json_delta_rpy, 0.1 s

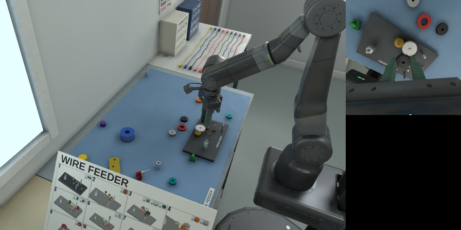R 430 -23 953, 0 0 -100, 61 -80 0, 28. Base. Camera 253 843 1688, 26 -72 -64, -92 -39 7

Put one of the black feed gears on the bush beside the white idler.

{"arm": {"position": {"x": -2.6, "y": -12.7, "z": -6.1}, "rotation": {"roll": -0.1, "pitch": -0.1, "yaw": 1.0}, "grip": 0.16}}
